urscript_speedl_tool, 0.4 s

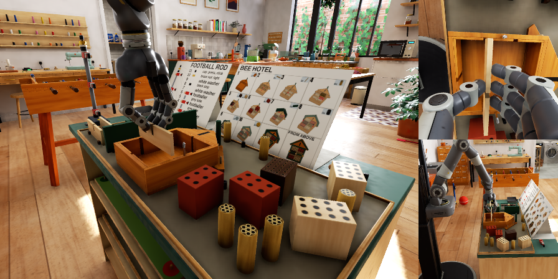R -150 164 548, 4 99 10, 77 -10 63, 5, tips 0 -15 176, 30 12 178, 0 13 178, -30 12 178. Camera 309, 0 36 93, 100 0 0

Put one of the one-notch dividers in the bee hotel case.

speedl(in_tool([-0.001, -0.004, 0.027, 0.01, 0.01, 0.01]), a=5)
rq_move(255)
set_thumb([0.000, 0.000, 0.000])
set_index([0.000, 0.000, 0.000])
set_middle([0.000, 0.000, 0.000])
set_ring([0.000, 0.000, 0.000])
